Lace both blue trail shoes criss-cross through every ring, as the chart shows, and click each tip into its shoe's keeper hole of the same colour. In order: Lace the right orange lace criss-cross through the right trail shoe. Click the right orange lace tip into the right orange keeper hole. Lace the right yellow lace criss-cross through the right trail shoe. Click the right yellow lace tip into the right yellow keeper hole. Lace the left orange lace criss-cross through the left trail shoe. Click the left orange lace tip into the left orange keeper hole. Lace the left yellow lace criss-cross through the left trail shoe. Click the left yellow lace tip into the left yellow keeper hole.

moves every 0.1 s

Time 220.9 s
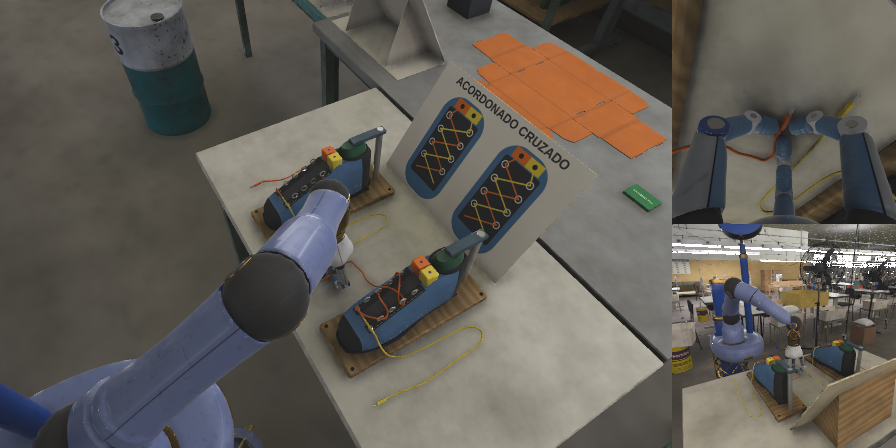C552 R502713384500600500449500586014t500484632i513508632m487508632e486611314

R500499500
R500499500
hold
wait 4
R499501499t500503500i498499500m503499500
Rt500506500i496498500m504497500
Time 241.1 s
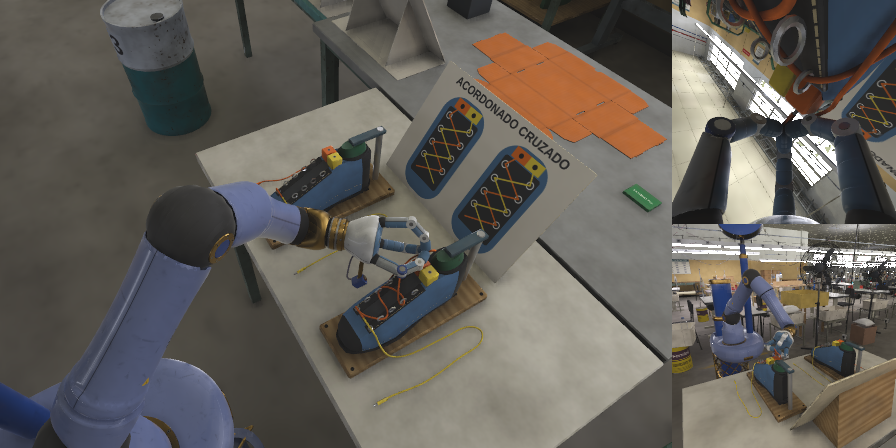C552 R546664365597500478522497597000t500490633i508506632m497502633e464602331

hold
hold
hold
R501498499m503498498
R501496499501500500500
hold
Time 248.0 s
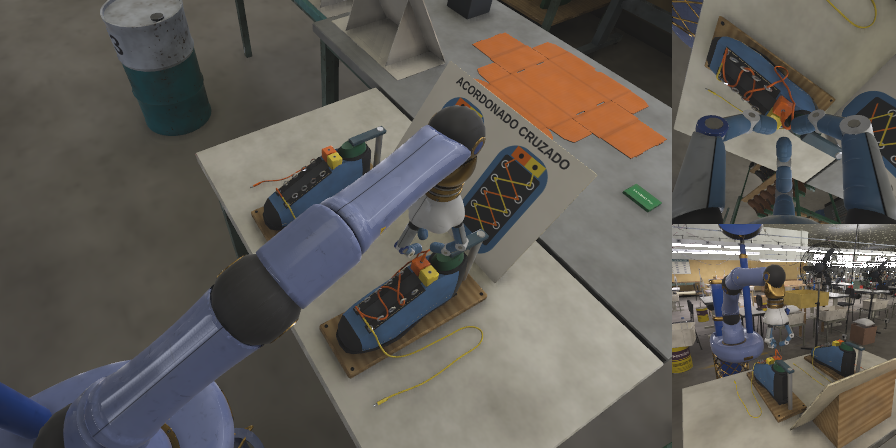C552 R543660366499600500583501556018t500483633i515508633m485509633e484608311

R500506499500500499500
R501513499
R502516498
R502515499
R501513499
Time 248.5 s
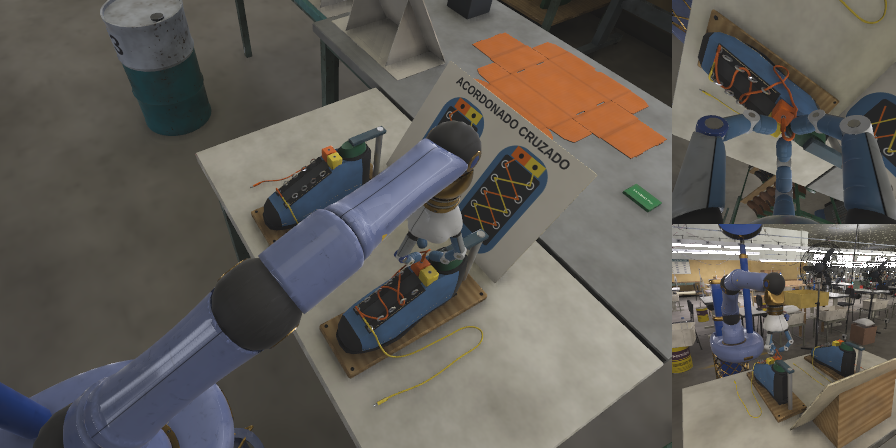C552 R544667365500600500583500556018t500483633i515508633m485509633e485608310

R500510500
R500506500
R500502500
hold
hold
Rt500503500i497499500m502499500
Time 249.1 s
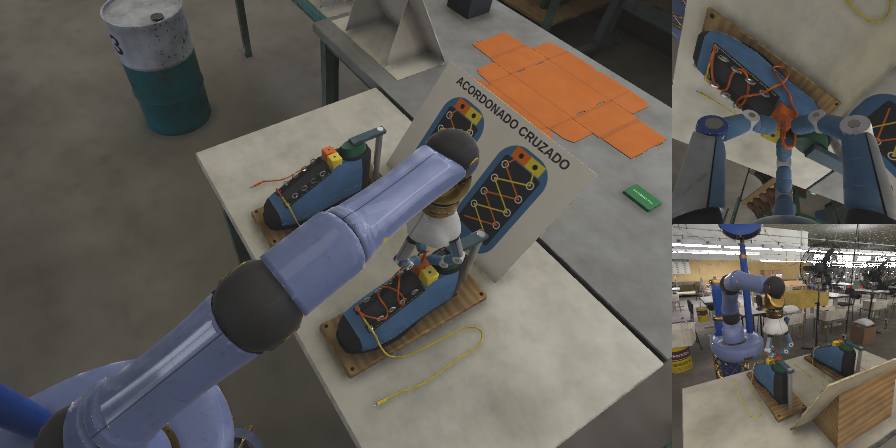C552 R544669365500600500583500556018t500483633i515508633m485508633e485608309

Rt500506500i495498500m504498500
Rm504498500
Rt500505500i496497500m504497500
Rt500505500i496497500m504497500
Rt500505500i496497500m504497500
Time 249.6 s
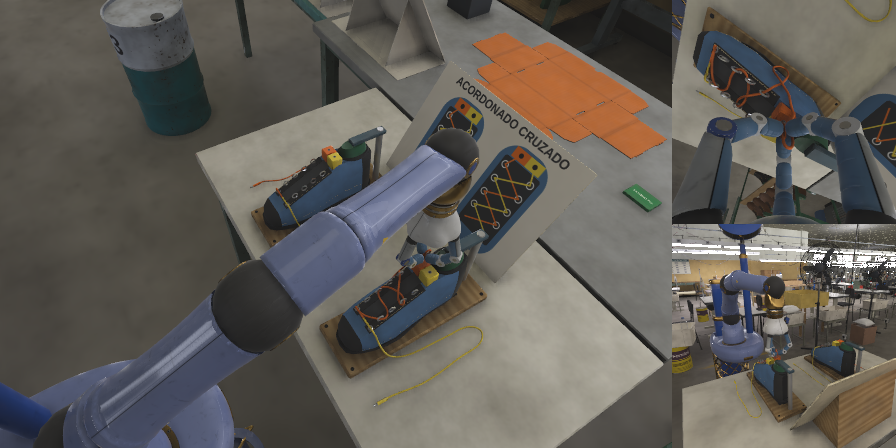C552 R544669365500600500583500556004t500491633i509505633m490505633e485608309

Rt500500499i495497500m501500500
Rt500501499i499500499m501499499
Rt500507496i492496494m509495494
Rt500512493i487493489m514492489
Rt500511492i487492488m515492488
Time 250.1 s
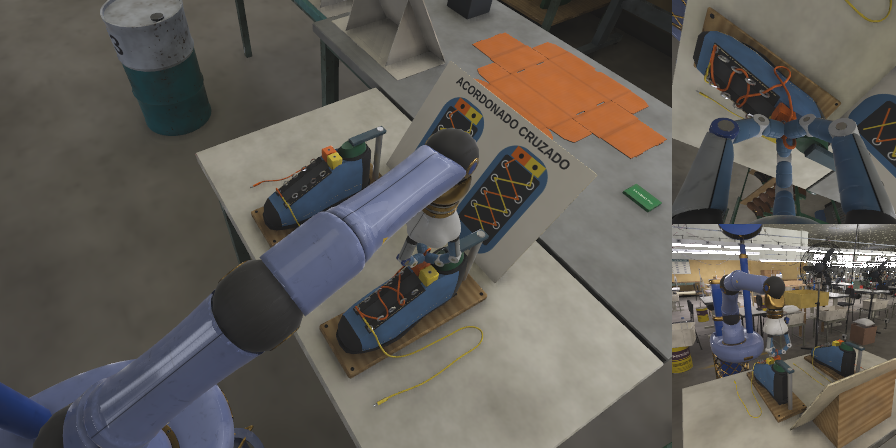C552 R544669365500600500583500556000t500492633i507504632m492505633e485608309

Rt500511492
hold
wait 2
R500500500
R500501501i486492488m514491488
R500502501
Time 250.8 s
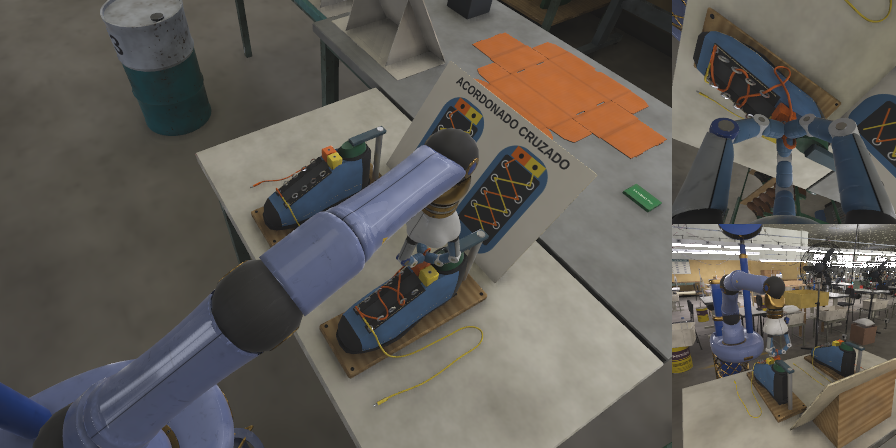C552 R544669365500600500583500556000t500493633i507504632m492505632e485608309

R500504500
R500506500t500513491i484491486m516490486
R500507500t500514489i483490484m518489484
R500508500i482489483m518489483
R500508500
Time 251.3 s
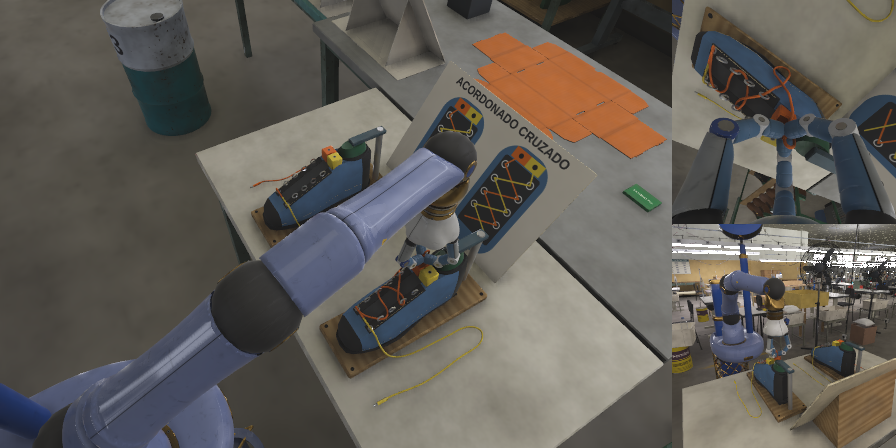C552 R544671365500600500583500556000t500493632i507504632m492505632e485607309

R500507500
R501508501
hold
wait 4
R500504500
R500501500
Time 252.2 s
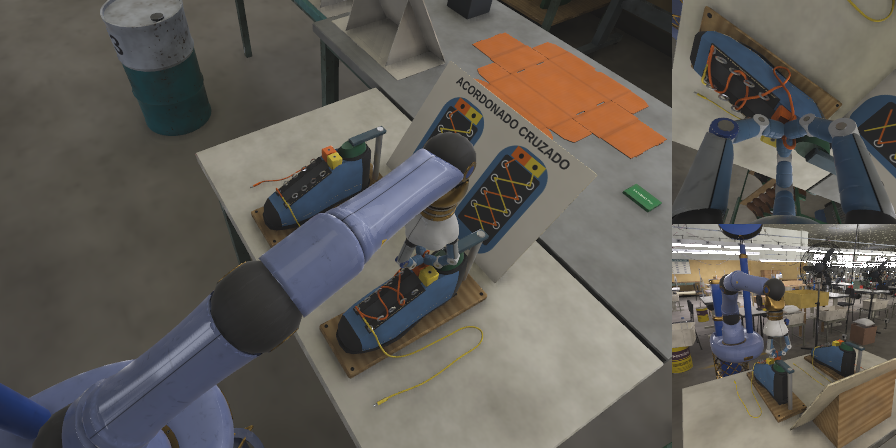C552 R544671365500600500583499556000t500492632i507504632m492505632e485607309

R500499501
R500497501
hold
hold
R500498500
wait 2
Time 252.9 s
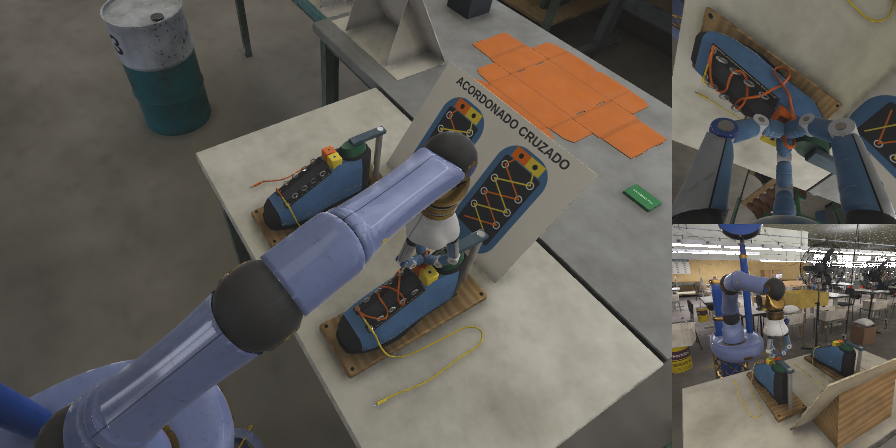C552 R544670366500600500583500556000t500492633i506504632m492505632e485608309

hold
hold
R500497500
R500496500
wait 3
Ri483491485m517490485
Rt500515488i482490483m519489483
hold
Rt500514490i483491485m517490485
Rt500511492i487492489m514492489
Rt500512491i486492487m515491487
Ri486492488m514491488
R500498500
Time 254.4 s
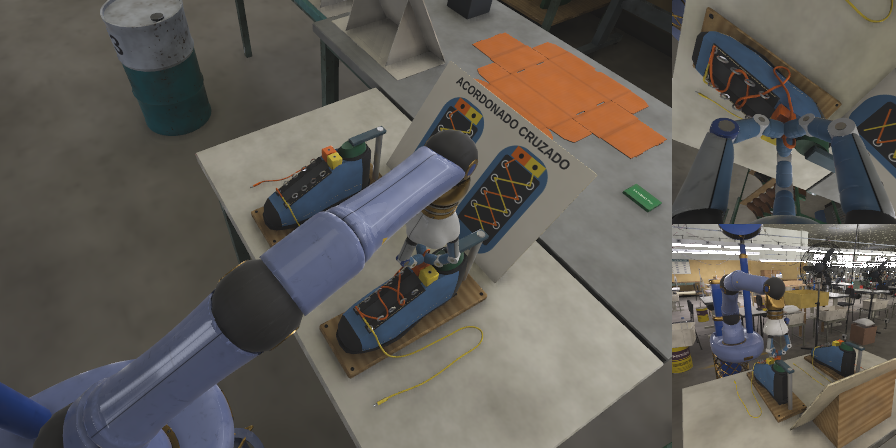C552 R544670366500600500583500556000t500492633i507504633m492505633e485607309

R500496501
R500493501i485492487m515491487
R500491501t500514489i484491485m517490485
R500491501t500515488i482490483m519489483
Ri481489482m519489482
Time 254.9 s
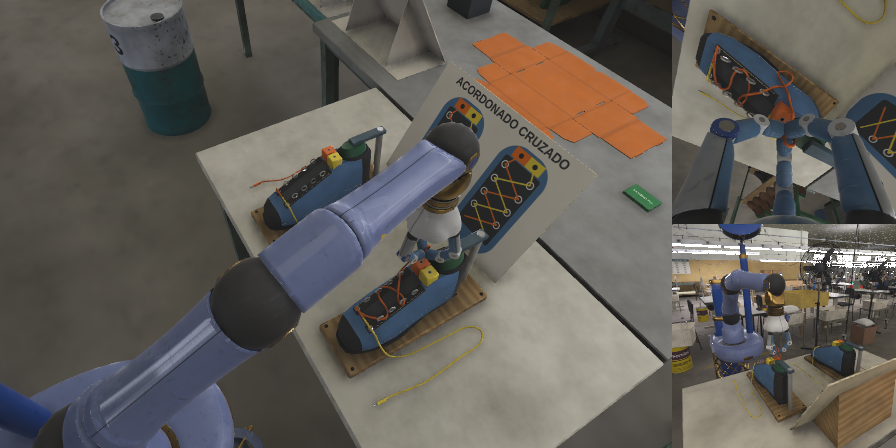C552 R544667366500600500583500556000t500493633i506504633m492505633e484607310

Rt500512491i485491487m515491487
Rt500511492i486492488m514491488
hold
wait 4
R500501499
R500503499
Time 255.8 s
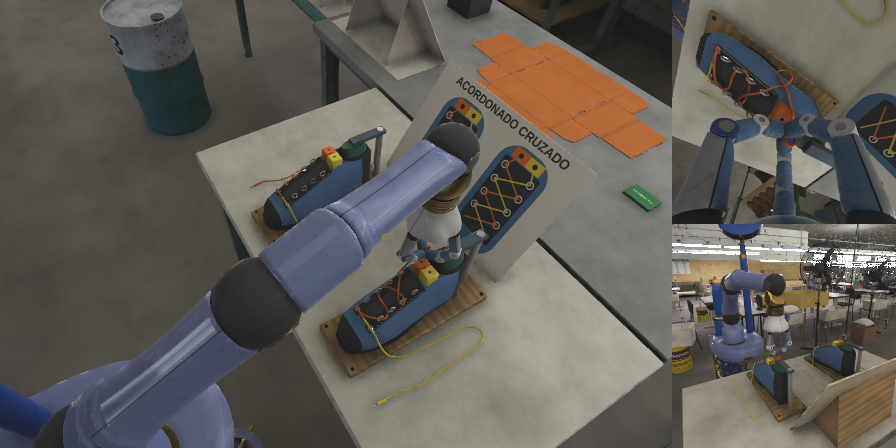C552 R544667366500600500583500556000t500493633i506504633m492505633e485607310

R500504500
R500504500
R500504500
R500505500t500513490i485491486m516490486
R500506500t500512491i485492487m515491487
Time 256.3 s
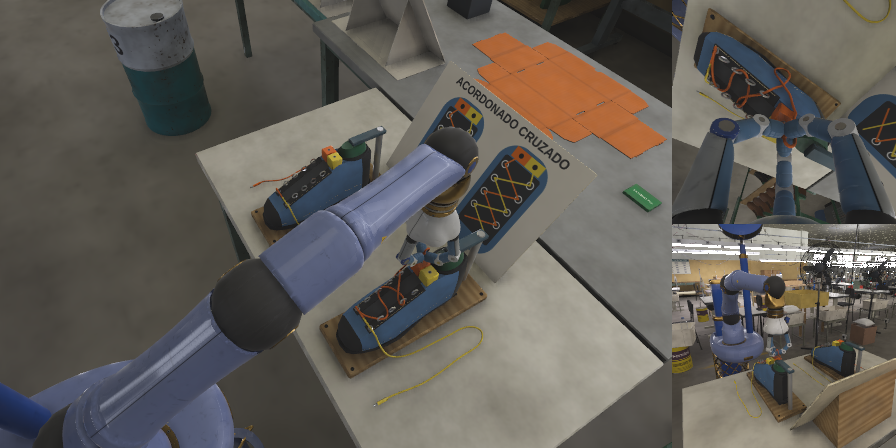C552 R544669366500600500583500556000t500493633i506504633m492505633e485607309

R500507500t500513490i484491485m517490485
R500508500t500515488i482490483m519489483
R501508501i482489482m519488482
R501508501
R501508501
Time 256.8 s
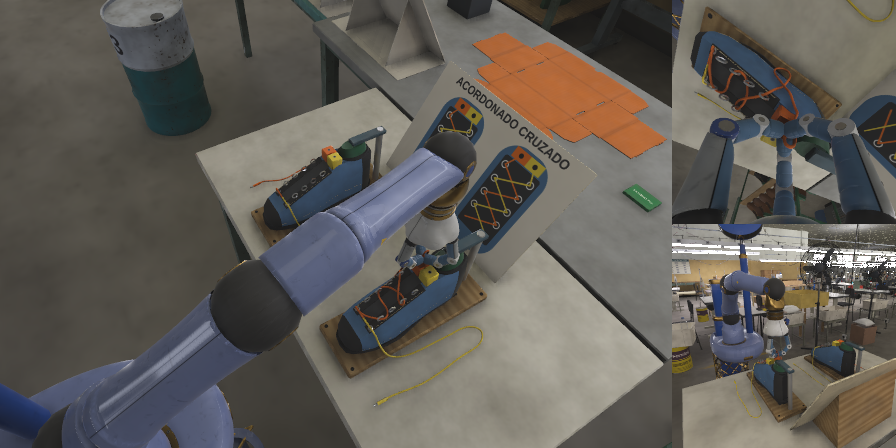C552 R544671366501600500583499556000t500493633i506504632m492505633e485607309

hold
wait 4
R501504501
R501501501
R501499501
R500498501
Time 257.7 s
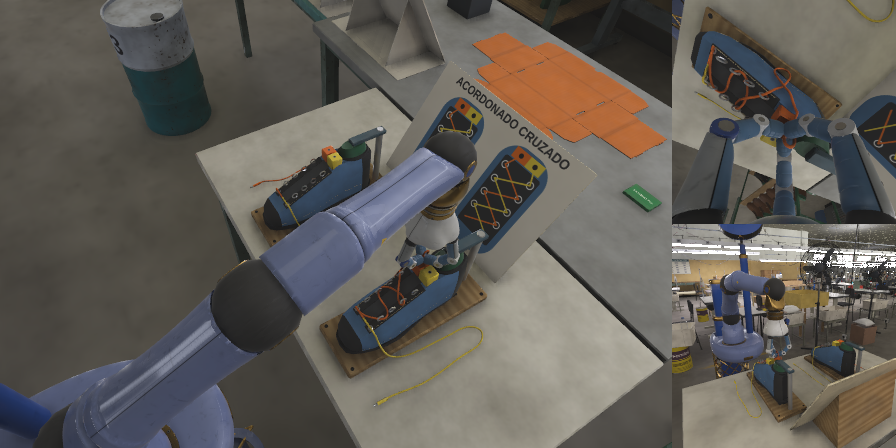C552 R544671366500600500583500556000t500492633i506504632m492505633e485608309

R500498501
hold
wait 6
R500499500i482490483
Rt500510491i487493488m514492487
Rt500500497i498499496m503498496
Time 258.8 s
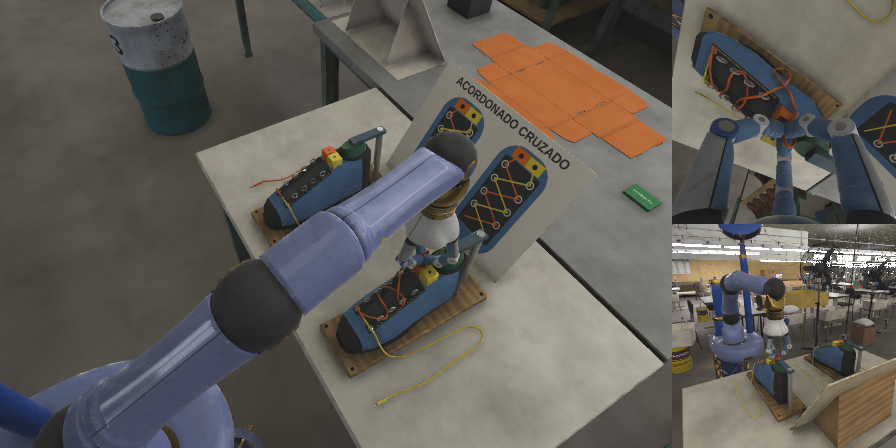C552 R544670366500600500583500556000t500492633i506504632m492505633e485607309

Rt500493500i506504500m495502500
Rt500492500i507505500m494503500
R500499500t500493500i507505501m494504500
Rt500497500i504502501m497502500
Rt500500501i501500500
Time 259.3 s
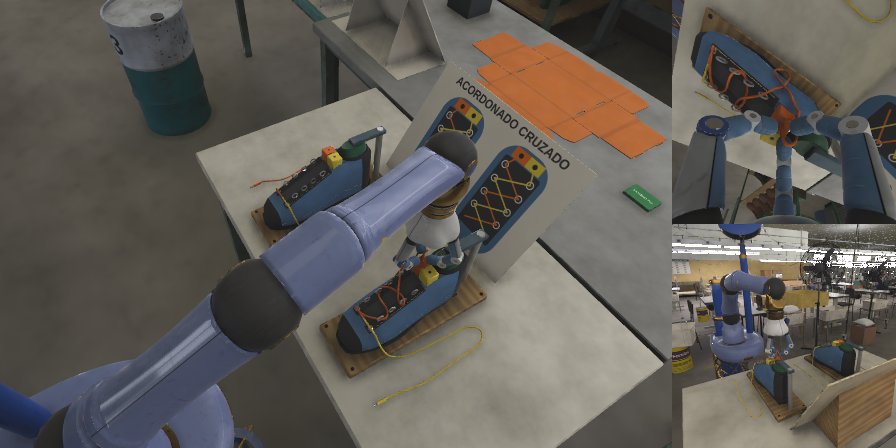C552 R544670366500600500583500556016t500484632i514508632m486508632e485607309

R500499500t500501500
R500493500m501500500
R500485500
R500479500
R499476499500499500500
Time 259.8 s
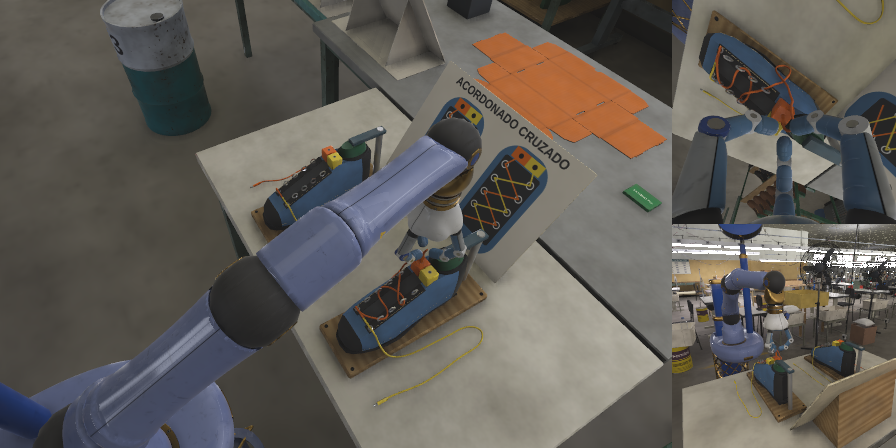C552 R544664366500600500583500556015t500484632i514508632m487508632e484607310

R498473494499494500500e499498498
R496473486499487500500
R493482473500476501500
R489492462500467501500
R487498455500462501500
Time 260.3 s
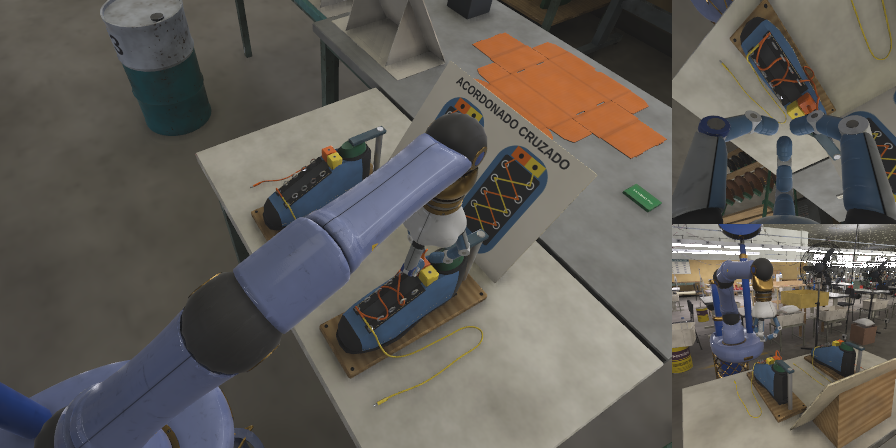C552 R540655353500600500555500583015t500484632i514508632m487508632e481600301

R486500455500461501500
R486502455500460501500
R487506455499460501500
R487518457499462502500e485490466
R488531461499466502500e490495469
